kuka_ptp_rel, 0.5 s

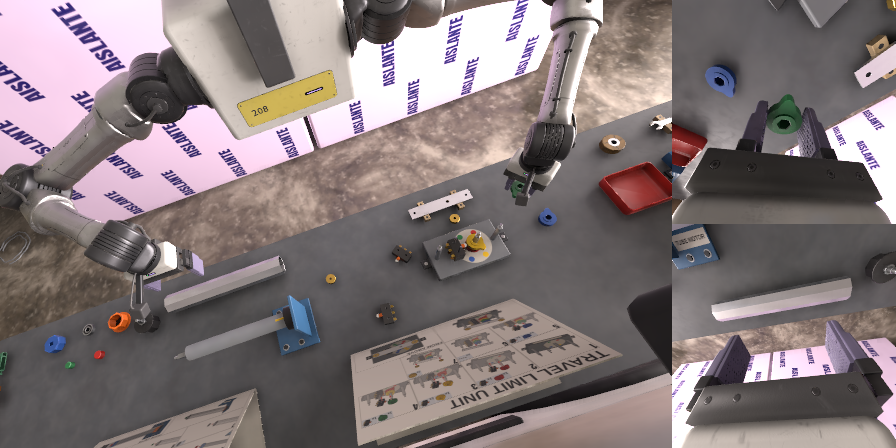R joints 5 76 -12 138 -104 96 -131, 315 -371 223, 0 0 -100, 0 -100 0, 94. L joints 62 86 -98 115 71 -59 -21, 333 477 85, 1 0 -100, -82 -57 -1, 39. Torso joints 446. Base. Camera 659 24 851, -46 -3 -89, 28 94 -18

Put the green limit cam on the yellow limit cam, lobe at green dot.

R: PTP_REL {A1 -0.18, A2 0.05, A3 0.01, A4 -0.03, A5 -0.10, A6 -0.14, A7 -0.05}
L: PTP_REL {A1 10.83, A2 -5.80, A3 -2.72, A4 5.01, A5 1.94, A6 -9.08, A7 -27.77}
L: GRIP(0.5)
